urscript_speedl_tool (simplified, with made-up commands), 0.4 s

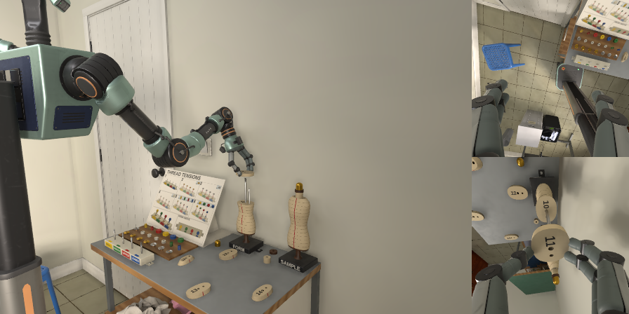R 30 261 1233, 38 90 -20, 64 -9 76, 49, tips 0 -34 145, 12 35 146, -12 29 146. L -738 44 1366, 0 100 0, 87 0 -50, 126, tips 0 75 145, 12 -74 147, -12 -74 147. Base. Camera 591, 0 16 99, 100 2 0

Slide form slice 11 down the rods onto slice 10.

right: speedl(in_tool([0.006, 0.004, 0.010, 0.01, -0.01, 0.02]), a=5)
right: rq_move(185)
right: set_thumb([0.000, 0.000, 0.000])
right: set_index([0.000, 0.000, 0.000])
right: set_middle([0.000, 0.000, 0.000])
left: speedl(in_tool([-0.002, 0.001, -0.001, 0.00, 0.00, 0.00]), a=5)
left: rq_move(0)
left: set_thumb([0.000, 0.000, 0.000])
left: set_index([0.000, 0.000, 0.000])
left: set_middle([0.000, 0.000, 0.000])
set_base([0.000, 0.000, 0.000])
